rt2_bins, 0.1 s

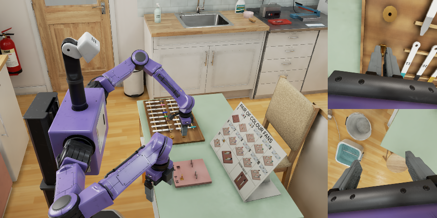R 383 -317 1052, 0 0 -100, 68 74 0, 94. L 532 275 842, 0 0 -100, -15 99 0, 11. Base. Camera 372 -1055 1910, 3 83 -56, 100 -3 1

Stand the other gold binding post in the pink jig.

0 128 128 128 128 128 128 0 128 128 128 128 128 128 255 128 128 128
